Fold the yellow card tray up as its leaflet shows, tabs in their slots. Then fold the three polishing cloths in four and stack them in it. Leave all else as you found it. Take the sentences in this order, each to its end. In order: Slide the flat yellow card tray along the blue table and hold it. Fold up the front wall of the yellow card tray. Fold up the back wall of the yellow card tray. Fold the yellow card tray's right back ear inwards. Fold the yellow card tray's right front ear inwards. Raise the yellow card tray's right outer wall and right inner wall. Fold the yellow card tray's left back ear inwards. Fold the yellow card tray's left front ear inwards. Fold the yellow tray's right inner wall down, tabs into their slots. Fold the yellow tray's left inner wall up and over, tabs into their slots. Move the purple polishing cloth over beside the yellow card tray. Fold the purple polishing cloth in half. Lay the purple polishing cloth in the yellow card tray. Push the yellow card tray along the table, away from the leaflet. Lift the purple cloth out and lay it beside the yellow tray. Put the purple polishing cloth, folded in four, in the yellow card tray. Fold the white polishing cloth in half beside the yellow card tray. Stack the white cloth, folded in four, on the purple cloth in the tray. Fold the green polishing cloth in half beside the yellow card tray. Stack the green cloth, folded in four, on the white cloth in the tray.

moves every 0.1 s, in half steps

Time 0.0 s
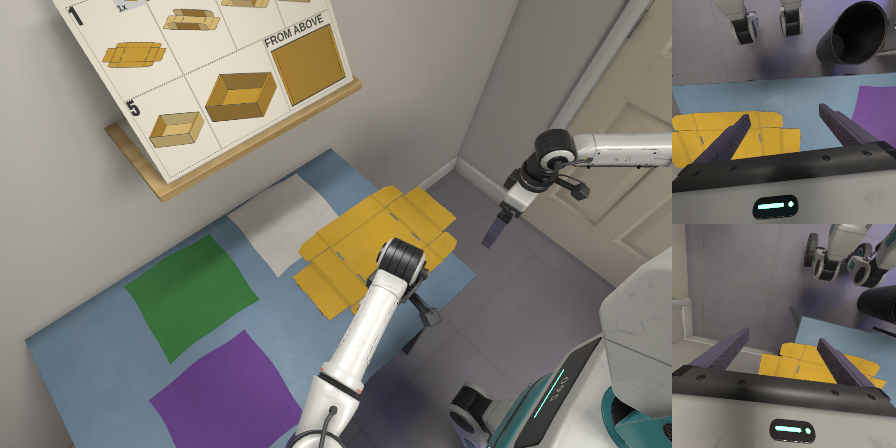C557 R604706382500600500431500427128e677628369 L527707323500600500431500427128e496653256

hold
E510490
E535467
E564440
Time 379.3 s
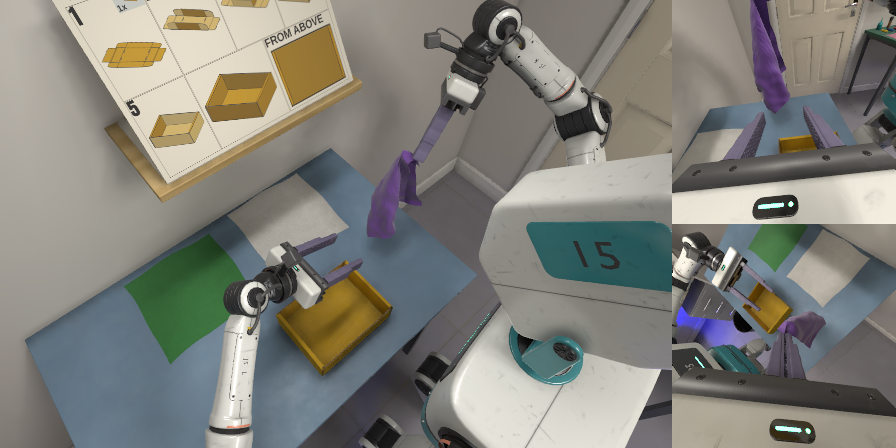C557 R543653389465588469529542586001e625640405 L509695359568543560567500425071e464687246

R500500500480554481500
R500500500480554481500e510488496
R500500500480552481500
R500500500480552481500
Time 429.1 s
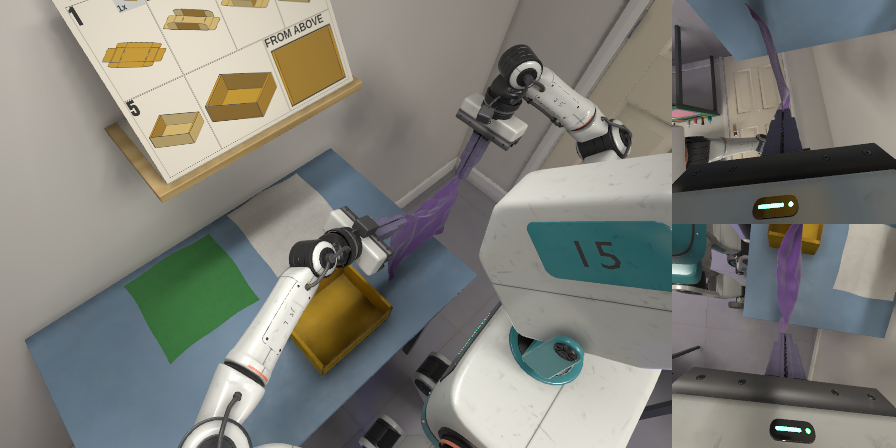C557 R575680401486598488434500575002e646657405 L537678367565547559434497575002e465642257

hold
hold
hold
hold
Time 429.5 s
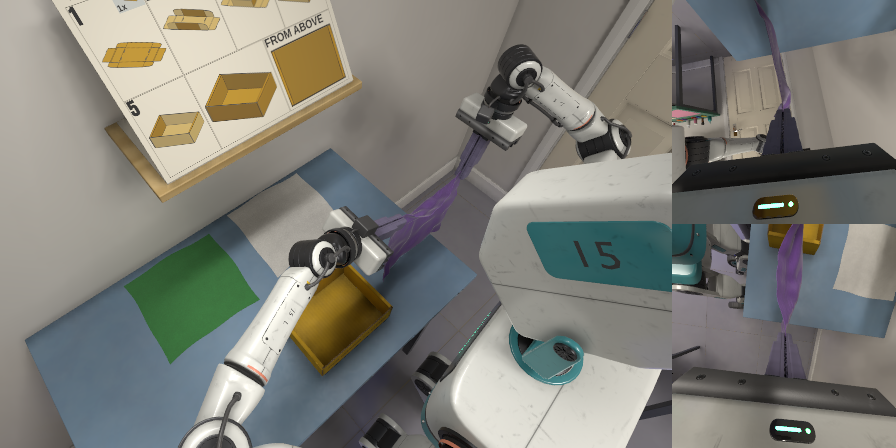C557 R575680401486598488434500575002e646657405 L537678367565547559434497575002e465642257

hold
R501500499
hold
hold
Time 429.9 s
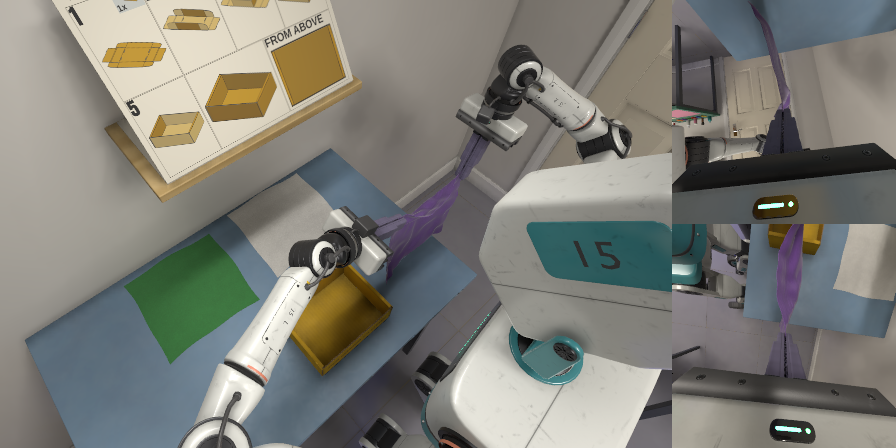C557 R575680401486598488434500575002e646657405 L537678367565547559434497575002e465642257

hold
hold
hold
hold
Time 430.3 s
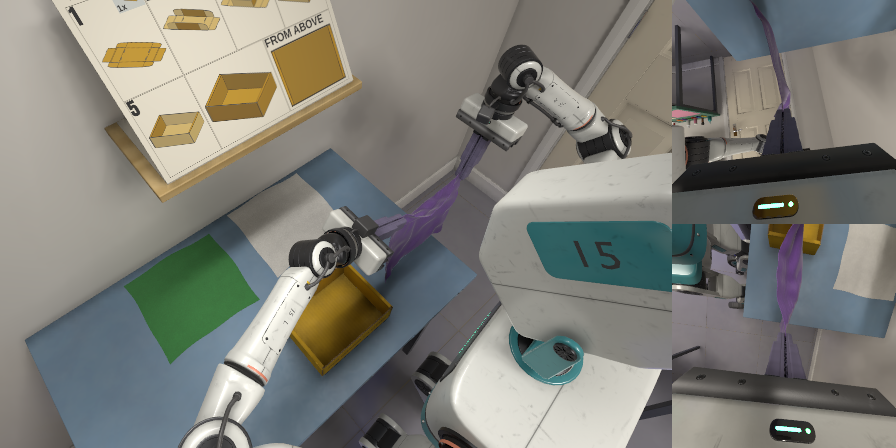C557 R575680401486598488434500575002e646657405 L537678367565547559434497575002e465642257

hold
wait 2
Re501494499 L499500499503500497500
R501502501 L499502499506500494500
R500504503500498500500e507488496 L499504496507502493500
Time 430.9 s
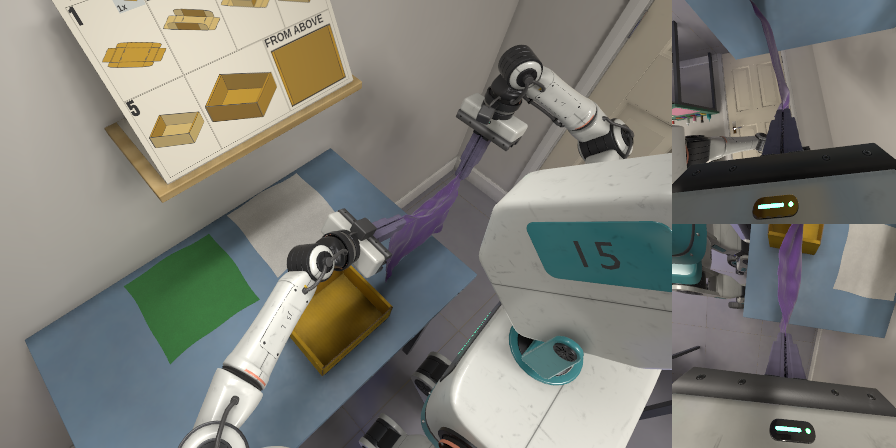C557 R575681401486598488433500575002e646656405 L536678367566544560434497575002e464644256

R501506504 L499504496508502491500
R503504503 L496504496507500490500
R503504503501500499500 L496504496507500490500
R503502503 L499504496507502493500
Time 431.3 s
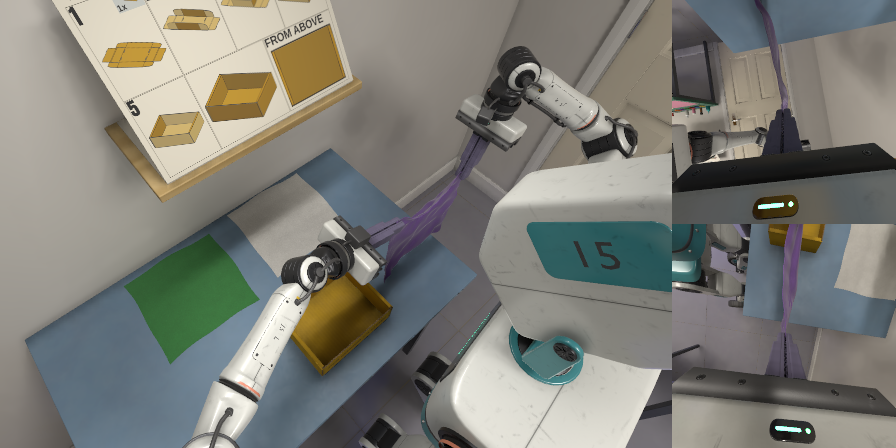C557 R576681402487599489433500574002e648655404 L536679366570536562434497575002e462652254

R501502501 L497504497506500494500
hold
hold
hold
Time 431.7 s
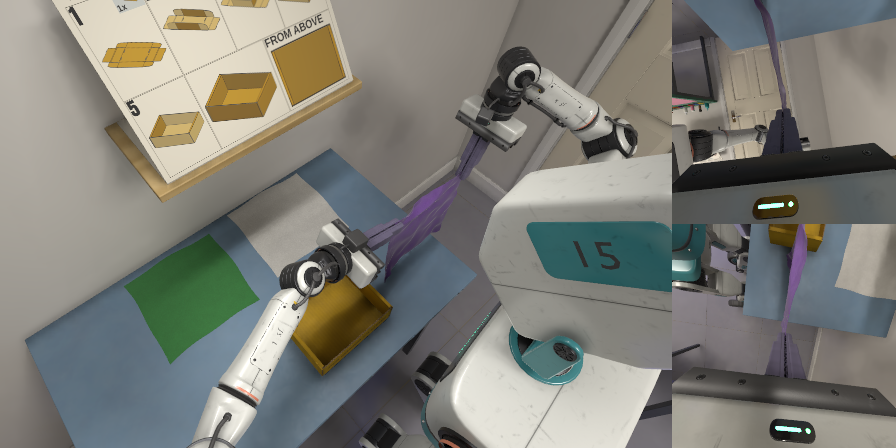C557 R576682402487599489433500574002e648655404 L535679365570533563434497575002e462655252

hold
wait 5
R499502501
R496508504 L496508504500502503500
R493516507 L492516509
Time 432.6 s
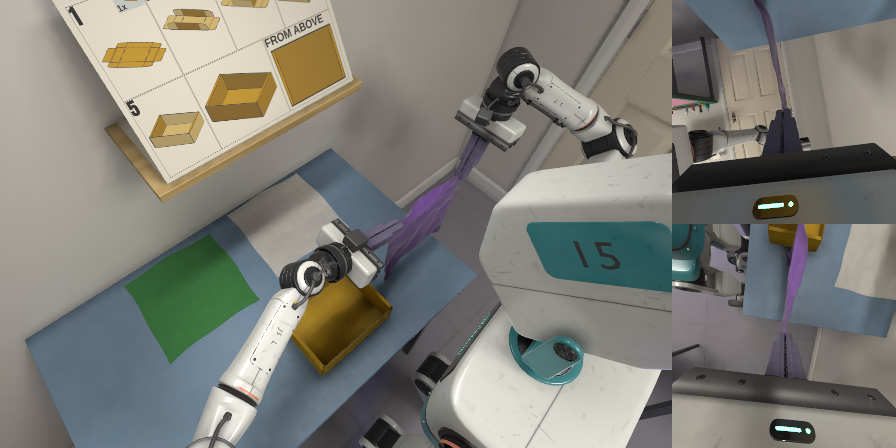C557 R575682402487599489433500574002e647655404 L535680366570534563434496575002e462655253

R492522511 L489522512500502506500
R489526514 L488524513502502507500
R486528517 L485526516500502508500
R483528517499500501500 L483530517500502508500
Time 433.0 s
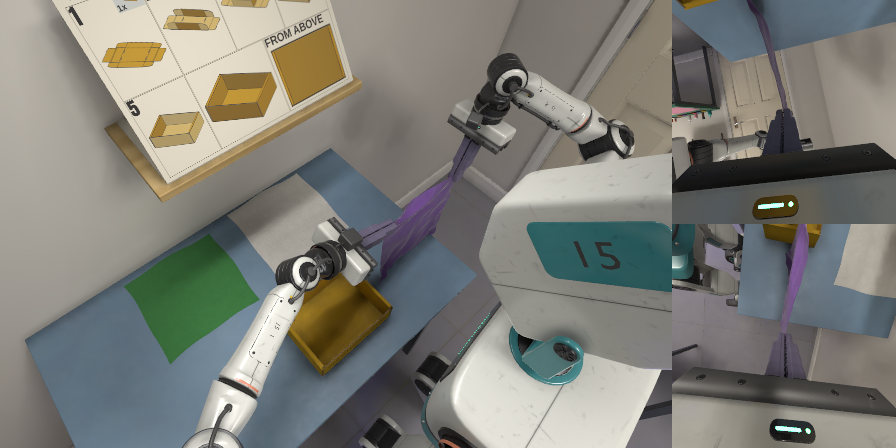C557 R573688405487599489433500574002e647657405 L532685369569537562436493576002e462657256

R483528520 L483530520500502508500
R483530520500500500500 L482530522502502507500
R481530520 L481528520502502507500
R481528520 L481528520502502507500
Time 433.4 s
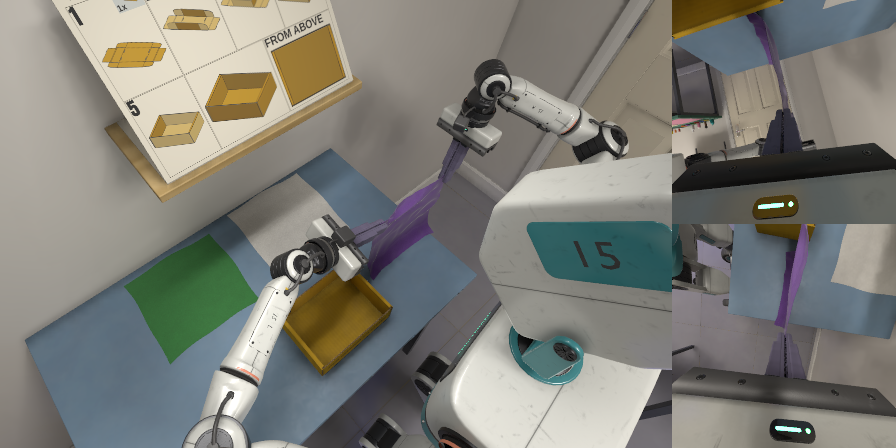C557 R569694410487598488433501574002e645659405 L528692373569540561438489578002e462660260

R482528522 L481528520502502507500
R482528522 L482530522500502506500
R481528520 L481528523500502506500
R479528522 L479528522502502507500
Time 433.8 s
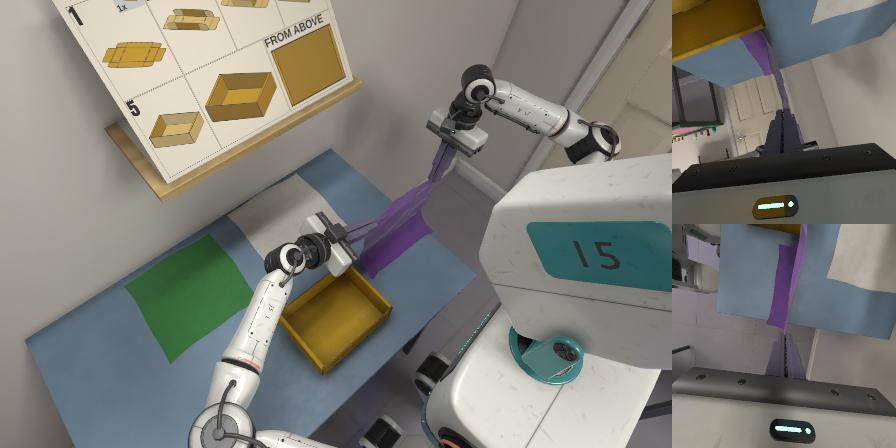C557 R565701414487598488433501574002e642661406 L524698378568543560440486579002e463663264

R482528522 L481528520502502507500
R482528522 L481528520500502508500
R481528520 L482528522500502508500
R481528520 L481528523502500507500
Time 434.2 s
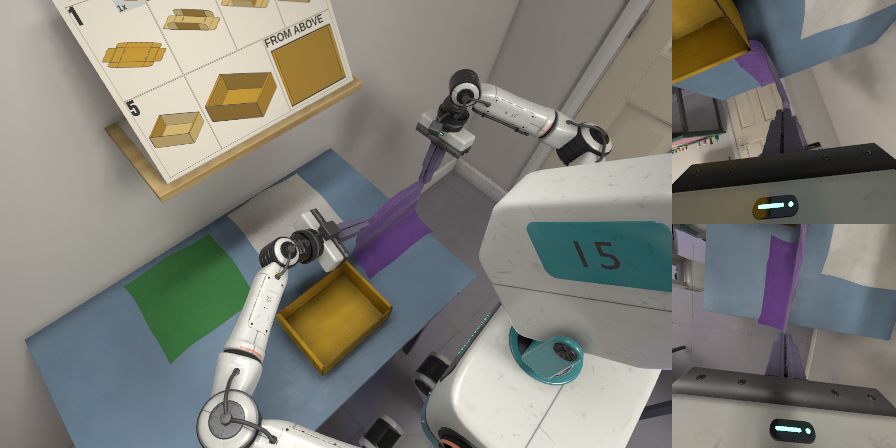C557 R561707419487598488433501574002e638662407 L520704383566547559442482580002e465666269

R482528522 L481528520500502506500
R483528520 L482526519500502506500
R483524517 L485524519502502507500
R485520516 L485522516
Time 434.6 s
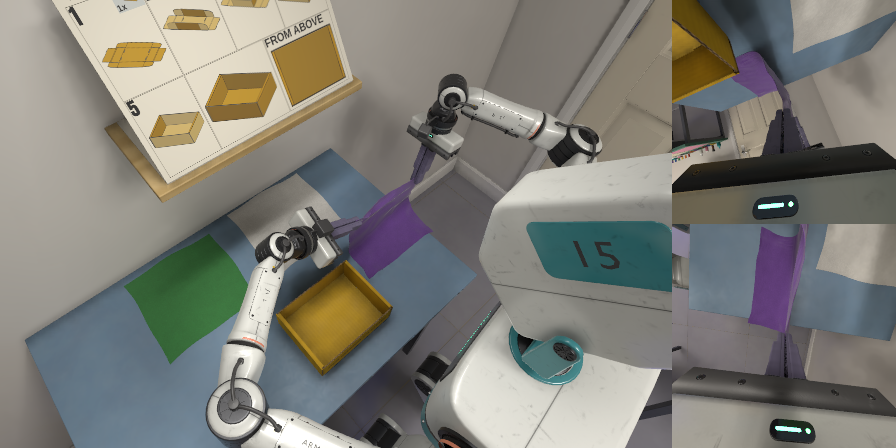C557 R557713423487598488433501574002e634664408 L516710387565549558445479580002e466668273

R488518516 L486518514501500504500
R490516510e494498503 L489514512500500503500
R494508506 L494508506500500503500
L499502501
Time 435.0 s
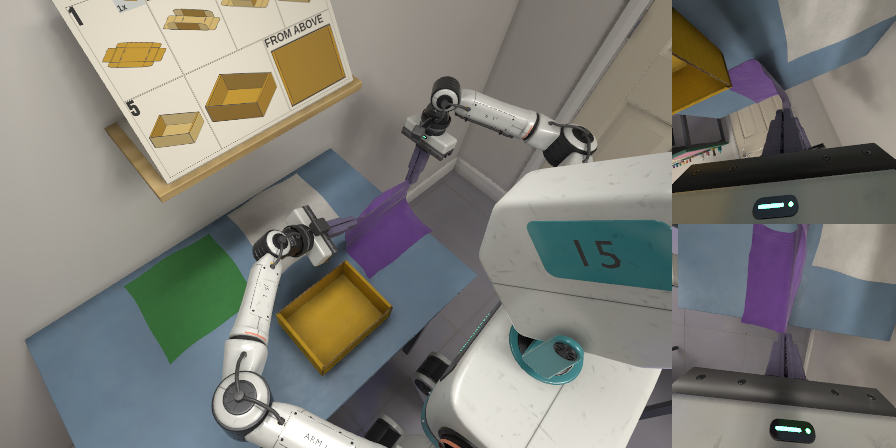C557 R555716426487598488433500574002e632664409 L514713389564550558445478581002e468670276

hold
hold
hold
hold
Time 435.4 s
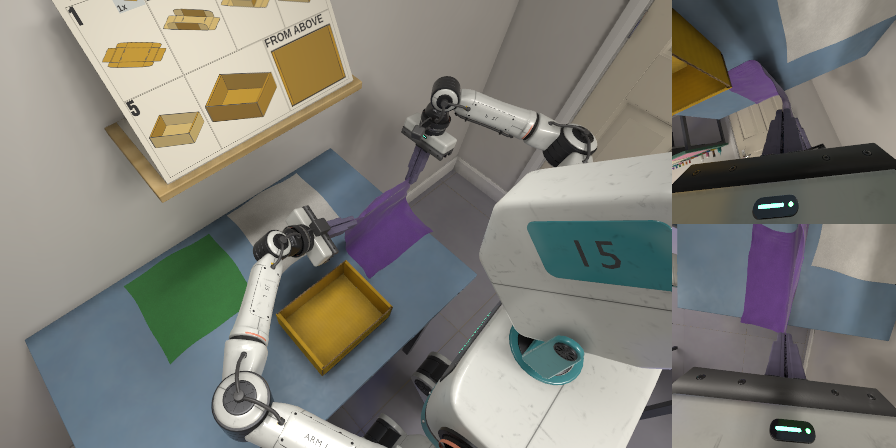C557 R555716426487598488433500574002e632664409 L514713389564550558445477580002e468670276

R501504496501500501500 L503502497500504503500
R504508493503500503500 L504506493500506508500
R506510491506500506500 L506510491500508514500
R506510491507500507500 L507512490502510518500
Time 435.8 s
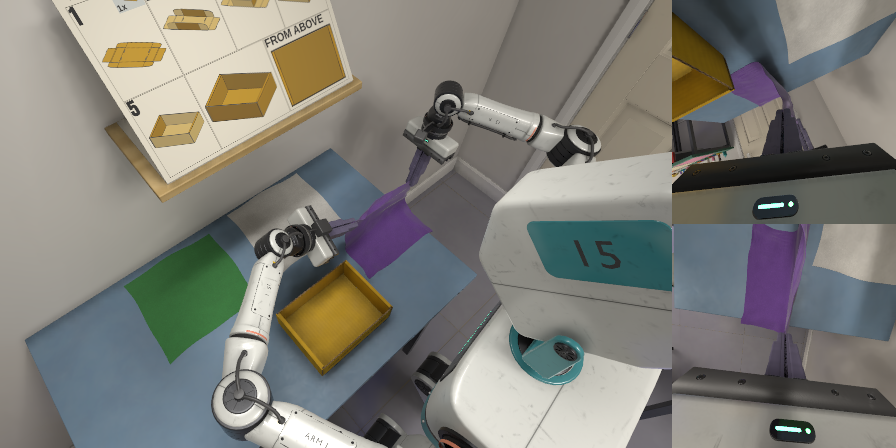C557 R555717424485598491433497574002e636665408 L514714388563554556450474582002e468668276

R506512491507500507500 L508514489503512520500
R507514490507500507500 L508514489502512521500
R505514489509500508500 L510516487502512521500
R507514487509500508500 L510514487502512521500
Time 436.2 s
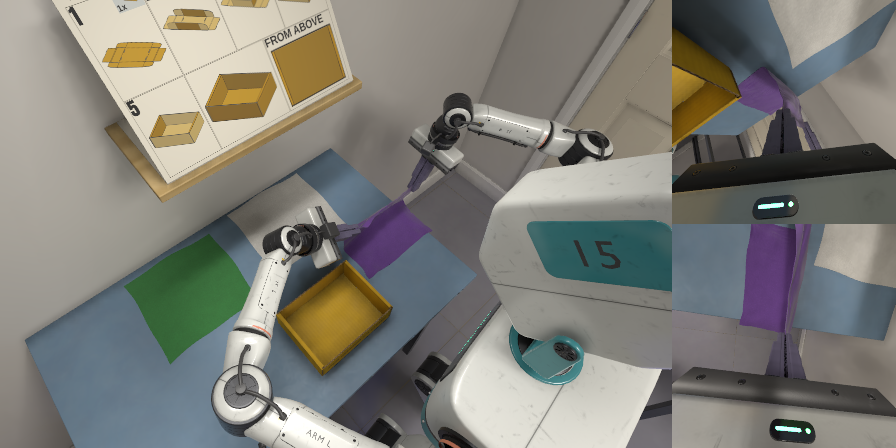C557 R556720422479598497434488574002e642666406 L516718386559563551462465586002e468664277

R507514487509500508500 L508514489502512521500
R508514489509500508500 L510514487502514521500
R508514489509500508500 L510516487500516520500
R507514487507500507500 L510514487500516520500
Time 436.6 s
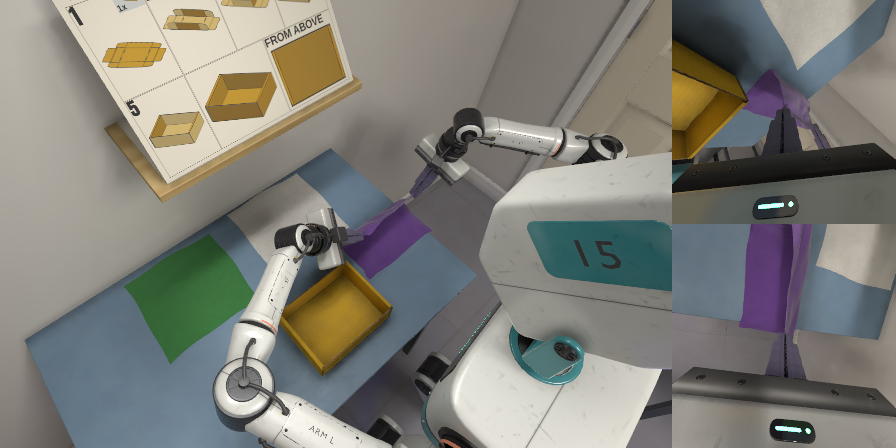C557 R558723420473596504435479573002e650667404 L518721383554571546477459589002e469660279

R507514487506500508500 L508514489502516518500
R508512489506500508500 L510516487502518518500
R508514489507500507500 L511514488503518517500
R508514489507500507500 L511514488502518516500
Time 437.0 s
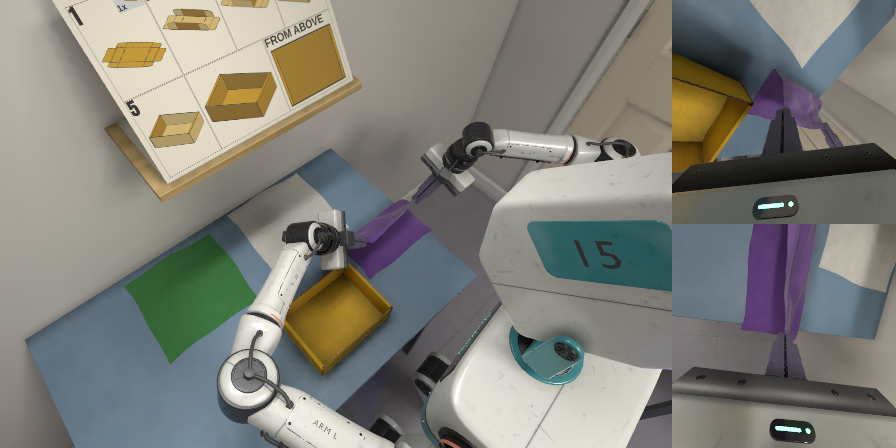C557 R560726417468594509436472572002e656667401 L521724380549577541495456590002e470657281

R507512490507498510500 L510514490500518517500
R507512487507498510500 L510514490502518518500
R507512487506500508500 L511514488502518518500
R508512489507500507500 L511514488502518516500
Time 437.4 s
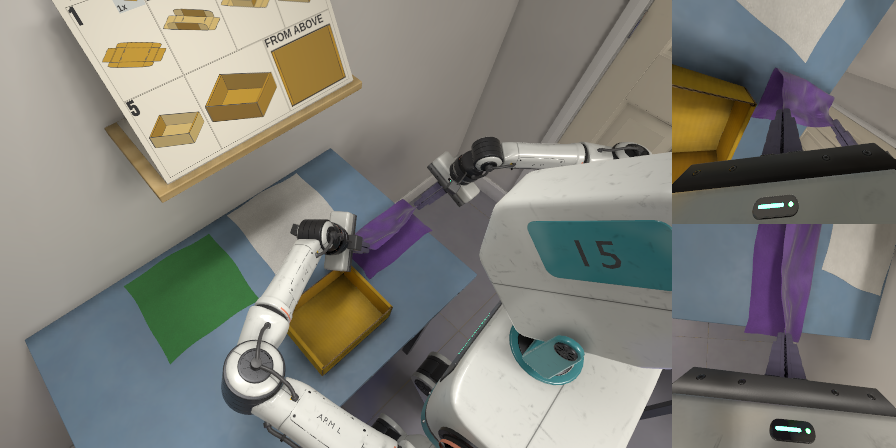C557 R561729414462591514438464569002e662667398 L523727378543583535513455589002e472655284

R507514490507500507500 L511516488502518516500
R505514489506500508500 L508514489503516517500
R508514489506500508500 L510514490502516518500
R508512489509500508500 L511514488500518517500
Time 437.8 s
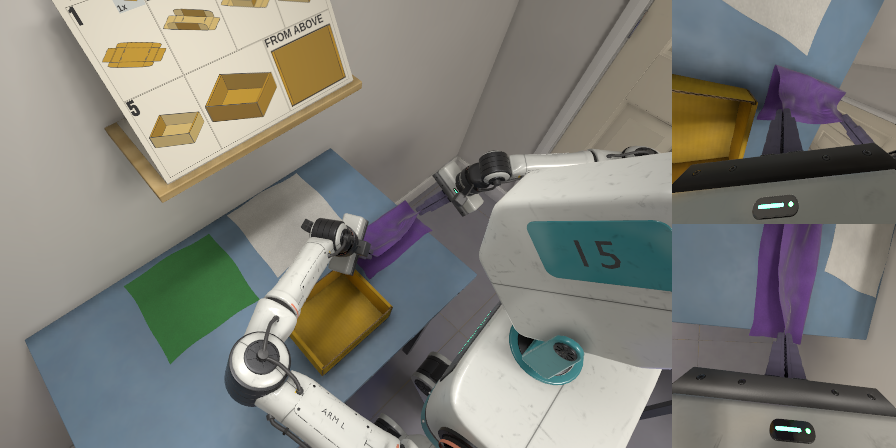C557 R563732412456588518440456567002e667666394 L525730375537587532530457585002e474652286

R508514489509498508500 L510518490500520517500
R505516489509498508500 L510518490499520516500
R507516490509500508500 L510518490497518514500
R507516490509500508500 L510518493497518514500
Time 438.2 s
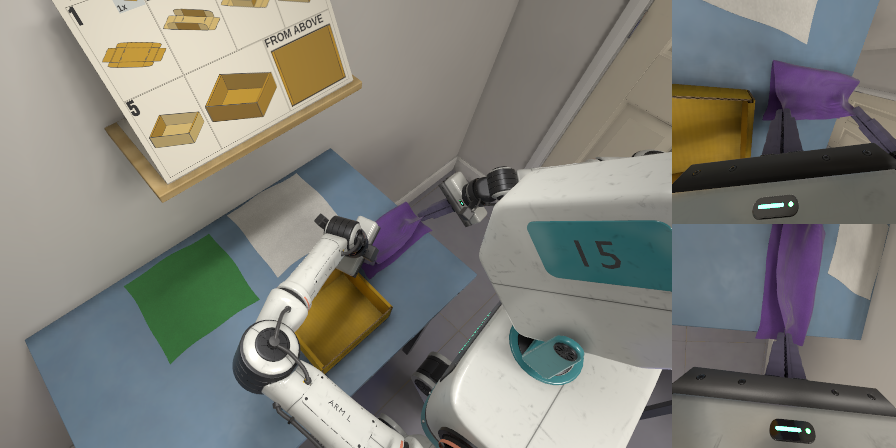C557 R564736409451584524443448564002e671665391 L527734373531592526547462580002e477651290

R507514490507500507500 L508518494497518514500
R506512491506500506500 L507516493497516514500
R504510493506500506500 L506512494499512510500
R504508493504500504500 L506508494499508507500
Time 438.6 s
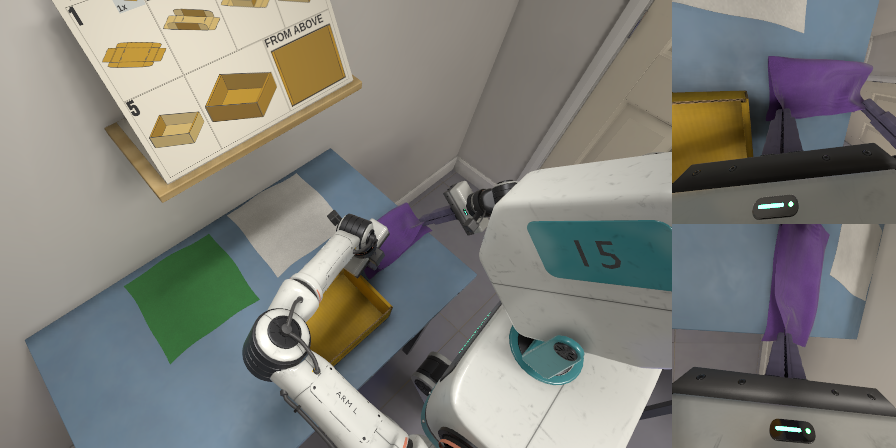C557 R566738407447580528446442561002e674664389 L529738372524595521559468574002e480650294

R501504496 L503506497
hold
L500500500
hold
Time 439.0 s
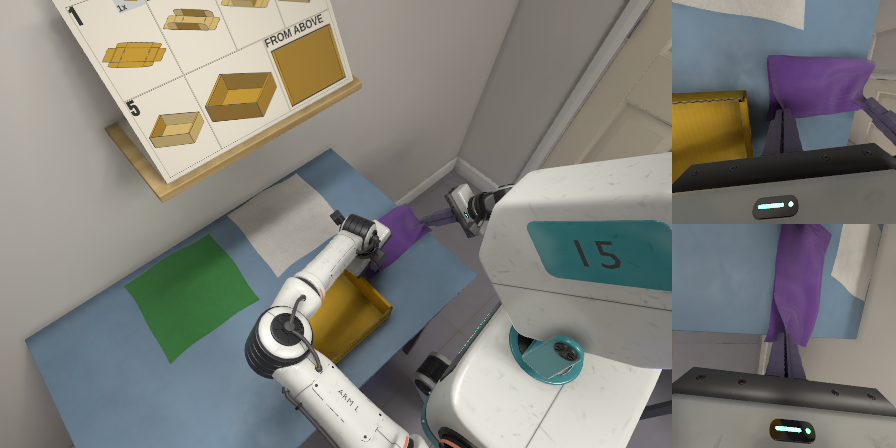C557 R566739407446579529446442561002e674664388 L529738371523595520561470573002e481650294

R500500500500500500524 L500500500500502500518
L500500500
L500500500500500500500
hold
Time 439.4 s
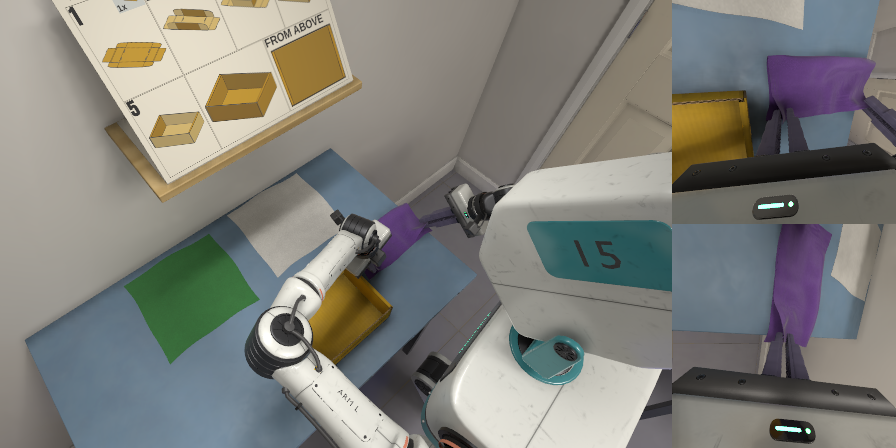C557 R566739407446579529446442561018e674664388 L529738371523595520561470573020e481650294

hold
hold
R501500501 L500498500
R509498508 L499488499
R516494515500500500503 L499476499
